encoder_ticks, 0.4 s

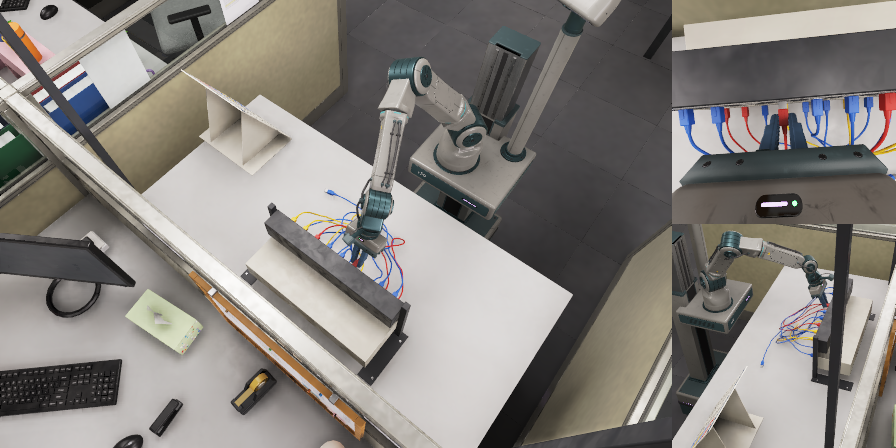R joints 37 34 54 97 -43 45 34, 651 10 199, 37 0 -93, -1 -100 -1, 13. Torso joints 498. Base. Camera 1088 348 1431, -35 -33 -88, -63 77 -4
2474,2440,2666,3157,1553,2561,2434,13,498,0,0,2048

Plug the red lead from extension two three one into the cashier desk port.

2457,2459,2656,3124,1548,2574,2426,0,498,0,0,2048
